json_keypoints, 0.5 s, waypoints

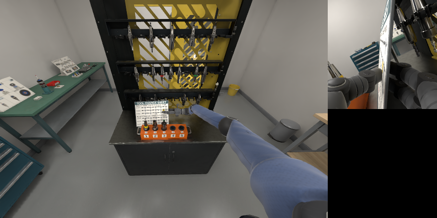R 999 -125 128, 11 99 0, 86 -9 -50, 0, tips 0 -9 175, 15 10 178, -15 10 178. Base. Camera 145 -17 847, 78 -10 -62, -13 -99 0
{"arm": {"points": [986.0, -243.9, 128.1, 990.2, -123.7, 133.5, 1007.4, -125.5, 123.5], "thumb": [0.0, -9.2, 175.4], "index": [15.2, 10.2, 177.7], "middle": [-15.2, 10.1, 178.3]}, "base": [0.0, 0.0, 0.000]}

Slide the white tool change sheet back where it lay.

{"arm": {"points": [976.7, -323.4, 128.1, 979.9, -203.1, 133.5, 997.2, -204.8, 123.5], "thumb": [0.0, 11.0, 164.4], "index": [15.2, -8.4, 169.0], "middle": [-15.2, -9.6, 169.0]}, "base": [0.0, -0.1, -0.001]}
